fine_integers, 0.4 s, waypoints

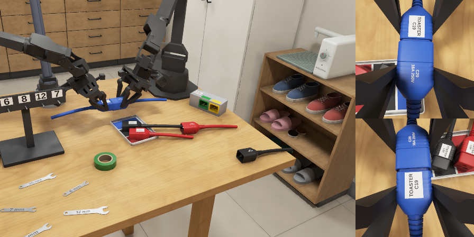R 233 111 79, 2 51 -86, 100 -1 2, 35. L 235 174 80, 2 -50 -87, -100 4 -4, 37. Camera 1174 -227 619, -72 48 -50, 51 86 8
23339,11103,7895,-19347,-19165,-5480,3506,23482,17394,7999,18900,-19877,5472,3708

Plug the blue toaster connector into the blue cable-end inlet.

23174,11146,7885,-19715,-18710,-5370,2995,23342,17290,7991,19261,-19470,5327,3226
